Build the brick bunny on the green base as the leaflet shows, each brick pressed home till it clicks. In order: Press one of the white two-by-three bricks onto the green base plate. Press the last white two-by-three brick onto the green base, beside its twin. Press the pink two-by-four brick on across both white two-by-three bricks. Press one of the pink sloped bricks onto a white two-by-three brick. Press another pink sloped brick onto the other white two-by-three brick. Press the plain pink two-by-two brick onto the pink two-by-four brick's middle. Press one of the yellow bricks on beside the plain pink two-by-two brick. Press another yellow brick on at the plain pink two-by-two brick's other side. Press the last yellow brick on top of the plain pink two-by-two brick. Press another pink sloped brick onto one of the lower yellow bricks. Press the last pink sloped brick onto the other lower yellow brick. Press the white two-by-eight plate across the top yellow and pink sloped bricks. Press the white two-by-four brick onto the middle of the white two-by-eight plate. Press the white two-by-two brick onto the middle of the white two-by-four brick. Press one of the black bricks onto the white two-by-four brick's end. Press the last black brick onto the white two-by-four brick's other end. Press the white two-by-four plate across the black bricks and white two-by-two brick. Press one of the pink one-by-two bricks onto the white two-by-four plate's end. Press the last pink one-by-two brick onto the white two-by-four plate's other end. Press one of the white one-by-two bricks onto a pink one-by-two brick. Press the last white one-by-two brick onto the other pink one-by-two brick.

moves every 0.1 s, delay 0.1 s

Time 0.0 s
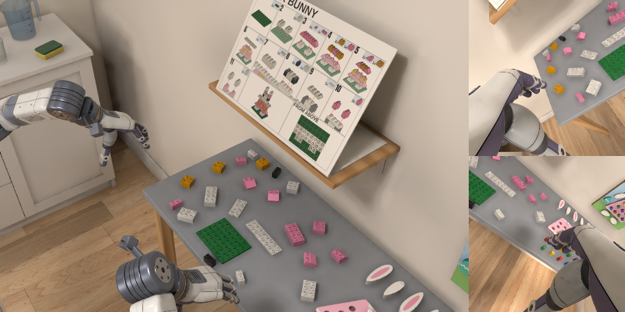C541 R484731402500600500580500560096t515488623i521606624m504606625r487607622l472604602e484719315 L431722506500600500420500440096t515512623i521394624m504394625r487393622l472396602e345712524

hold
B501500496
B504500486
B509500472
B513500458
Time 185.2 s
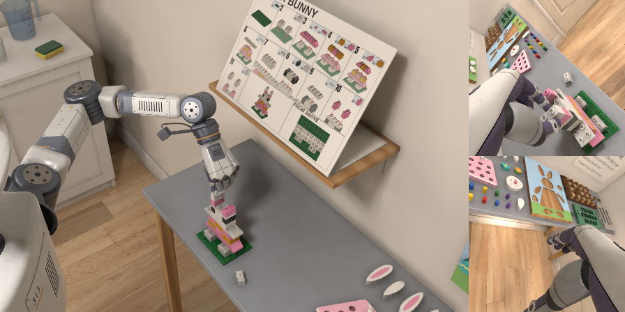C541 R495731347500600500600500507096t515488623i521606624m504606625r487607622l472604602e448719274 L489744493506600502455501589003t518466624i516441625m506455562r490457556l478458551e403710541

L500500500t500504500i499496500
L500495500t499510500i500489500m500500502r500501502l500501501
L500487498500501499500t497523500i499476500m500503504r500500504l501503503
L501482488501502497500i500479500m500500505r500501504l500501504
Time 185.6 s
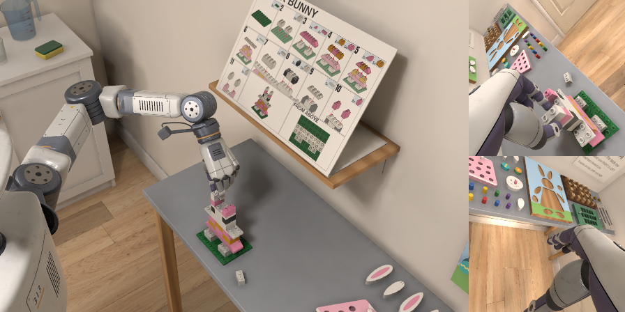C541 R495731347500600500600500507096t515488623i521606624m504606625r487607622l472604602e448719274 L489743493506600502455501589015t518474624i515433626m506455564r490458557l478459551e403710541

L502484472503503494500t498513500m500500506r501503504l500501503
L504493458504504491500t499504500m500500506r500502504l500499504e515499498
L506505451505505489500m500500505r500502504l501501504
L509518451505506488500m500500504r500500502l501501504
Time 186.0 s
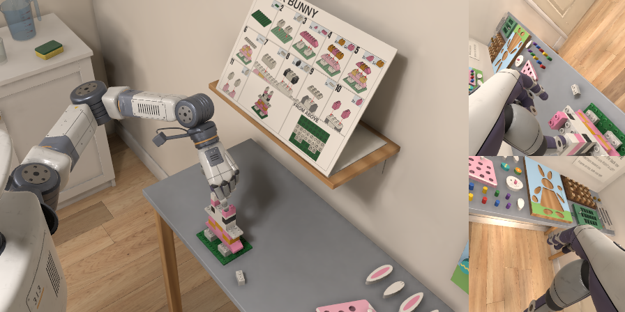C541 R495731347500600500600500507096t515488623i521606624m504606625r487607622l472604602e448719274 L491738481516599506459501591040t516491624i515415625m506456571r490460563l478460556e407710540

L512531455505506487500r500500502
L515539462505506487500r500500502
L518542468504506487500r500500502
L517546475504506487500
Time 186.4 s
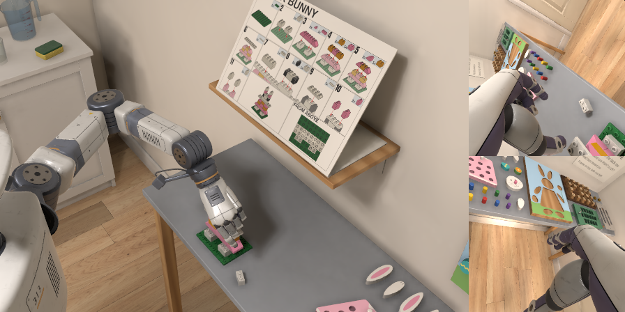C541 R495731347500600500600500507096t515488623i521606624m504606625r487607622l472604602e448719274 L497751463533593512467500594040t515491624i515415625m506456574r490460565l479461559e416715538

L513550483503506487500
L507549491503505490500
L503543497502503493500
L501529500501502495500
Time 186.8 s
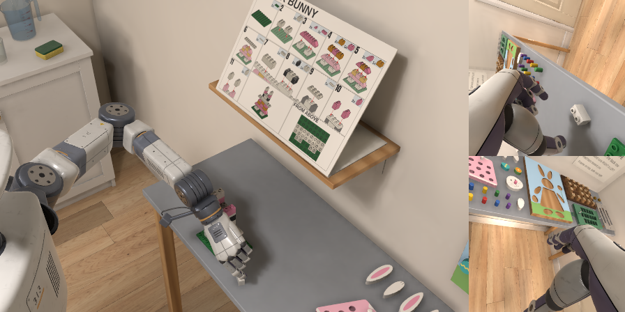C541 R495731347500600500600500507096t515488623i521606624m504606625r487607622l472604602e448719274 L503771457548587513475500597040t515491624i515415625m506456574r490460566l479461559e421723535

L500514500
hold
hold
hold
L499510501500499500500t500488500i500512500
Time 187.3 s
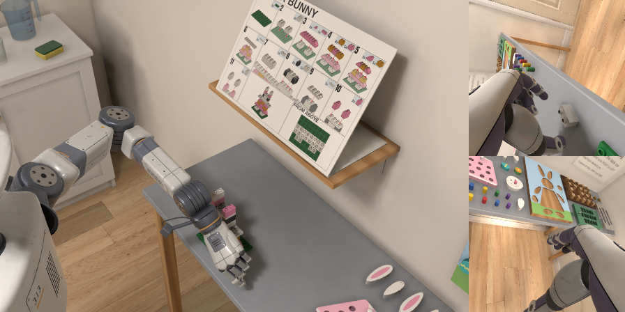C541 R495731347500600500600500507096t515488623i521606624m504606625r487607622l472604602e448719274 L503776457551585513476500597040t515491624i515415625m506456574r490460566l479461559e420726535

L499518501
L499518501t500489500i500512500
L500510501t500491500i500512500
L500504500t499491500i500512500
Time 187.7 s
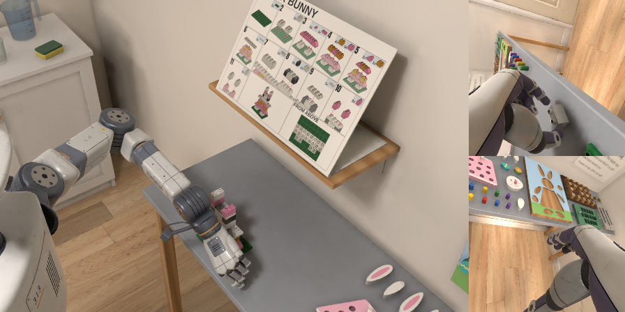C541 R495731347500600500600500507096t515488623i521606624m504606625r487607622l472604602e448719274 L503781457551585513475500597023t515480624i515427626m506456574r490460566l479461559e419728534

Lt500490500
L500501500t500497499i500505499
Lt501488496i502513495m500500498r500499498l500499498
L500502500t503480493i504521492m500500497r500500497l501500497
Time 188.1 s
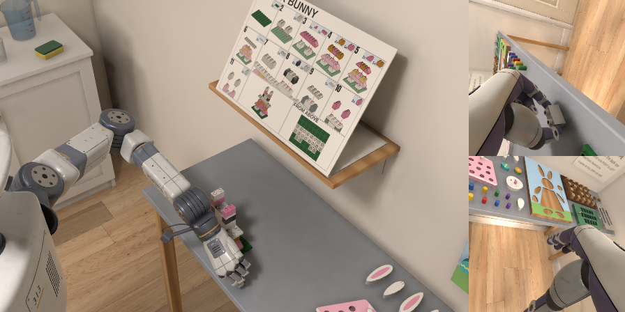C541 R495731347500600500600500507096t515488623i521606624m504606625r487607622l472604602e448719274 L503782457551585513475500597016t515476625i515433626m507456574r490460566l479461559e419729534

L500500500500499500500t503477493i504522492m500500497r500500497l501500497
L500490500500494500500t503476493i504522492m500500497r500500497l501499497
L500479499500489500500m500500497r500500497l501500498
L501470499500482500500m500500497r500500497l500500498e507497498
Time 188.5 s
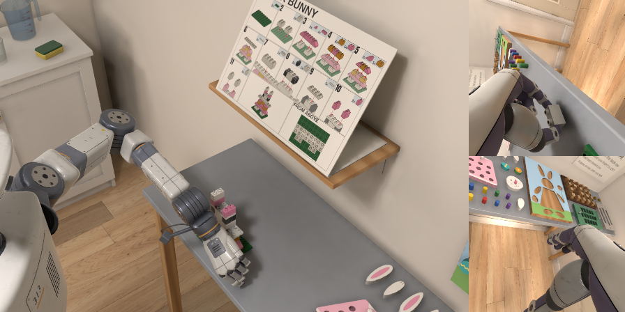C541 R495731347500600500600500507096t515488623i521606624m504606625r487607622l472604602e448719274 L503780457551585516470500595015t515475624i516435625m507456570r490460562l479460556e419729534

L501467500500476500500m500500497r500500497l500500498
L502466502500472500500
L501468503500471500500m500500497r500499497l500499498
L501470506500471500500
